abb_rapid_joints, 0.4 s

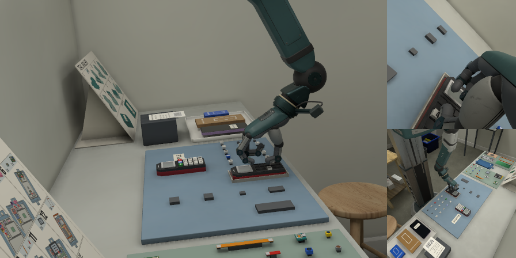R joints -9 94 112 -68 0, 403 70 841, 10 2 -100, 98 15 10, 13, tips 18 28 106, 18 67 107, 6 43 74. Torso joints 950. Camera 461 1191 1249, 8 -96 -26, -99 -5 -9
MoveAbsJ [-9.0,93.9,111.9,-68.3,0.1], vmax, fine, tool0;
g_MoveTo 12.6;
Set_thumb [17.6,27.5,106.2];
Set_index [17.6,66.7,107.5];
Set_middle [6.5,43.5,74.3];
Set_torso [950.0];

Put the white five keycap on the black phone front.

MoveAbsJ [2.4,90.4,112.3,-64.5,-3.5], vmax, fine, tool0;
g_MoveTo 13.6;
Set_thumb [17.7,26.3,106.7];
Set_index [17.8,67.3,107.5];
Set_middle [6.4,43.5,74.4];
